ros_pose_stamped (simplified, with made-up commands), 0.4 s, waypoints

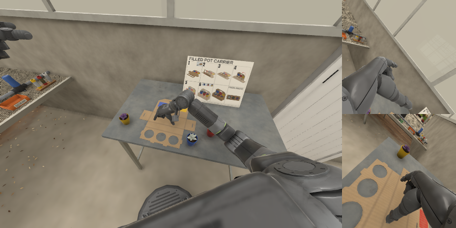R 471 -115 53, 3 0 -100, 57 82 2, 72, tips 15 -12 123, 15 105 124, 6 43 74, -10 40 66, -21 39 59. L 462 202 525, 57 -81 -14, -82 -58 0, 72, tips 15 12 123, 15 -105 124, 6 -44 74, -10 -40 66, -21 -39 59. Base. Head -19 49. Camera 70 -24 596, 62 -21 -76, -32 -95 0
right_pose: {position: {x: 0.4714, y: -0.1151, z: 0.0530}, orientation: {x: 0.300, y: 0.954, z: 0.006, w: 0.013}}
right_gripper: {position: 0.0716}
right_thumb: {thumb_x: 0.0151, thumb_y: -0.0123, thumb_z: 0.1230}
right_index: {index_x: 0.0151, index_y: 0.1052, index_z: 0.1238}
right_middle: {middle_x: 0.0061, middle_y: 0.0434, middle_z: 0.0744}
right_ring: {ring_x: -0.0098, ring_y: 0.0398, ring_z: 0.0662}
right_little: {little_x: -0.0210, little_y: 0.0393, little_z: 0.0593}
left_pose: {position: {x: 0.4616, y: 0.2021, z: 0.5250}, orientation: {x: 0.672, y: -0.348, z: 0.580, w: 0.302}}
left_gripper: {position: 0.0718}
left_thumb: {thumb_x: 0.0151, thumb_y: 0.0123, thumb_z: 0.1230}
left_index: {index_x: 0.0151, index_y: -0.1052, index_z: 0.1238}
left_middle: {middle_x: 0.0062, middle_y: -0.0439, middle_z: 0.0740}
left_ring: {ring_x: -0.0098, ring_y: -0.0402, ring_z: 0.0663}
left_little: {little_x: -0.0210, little_y: -0.0394, little_z: 0.0592}
base: {forward: 0.0000, left: 0.0000, turn_left: 0.000}
head: {pan: -0.323, tilt: 0.852}

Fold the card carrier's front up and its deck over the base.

right_pose: {position: {x: 0.4676, y: -0.1097, z: 0.0487}, orientation: {x: 0.295, y: 0.956, z: 0.000, w: -0.001}}
right_gripper: {position: 0.0715}
right_thumb: {thumb_x: 0.0149, thumb_y: -0.0120, thumb_z: 0.1231}
right_index: {index_x: 0.0159, index_y: 0.1056, index_z: 0.1242}
right_middle: {middle_x: 0.0062, middle_y: 0.0437, middle_z: 0.0741}
right_ring: {ring_x: -0.0098, ring_y: 0.0398, ring_z: 0.0661}
right_little: {little_x: -0.0208, little_y: 0.0394, little_z: 0.0593}
left_pose: {position: {x: 0.4616, y: 0.2019, z: 0.5251}, orientation: {x: 0.671, y: -0.348, z: 0.581, w: 0.302}}
left_gripper: {position: 0.0714}
left_thumb: {thumb_x: 0.0150, thumb_y: 0.0119, thumb_z: 0.1231}
left_index: {index_x: 0.0159, index_y: -0.1056, index_z: 0.1242}
left_middle: {middle_x: 0.0062, middle_y: -0.0439, middle_z: 0.0739}
left_ring: {ring_x: -0.0098, ring_y: -0.0402, ring_z: 0.0661}
left_little: {little_x: -0.0208, little_y: -0.0395, little_z: 0.0592}
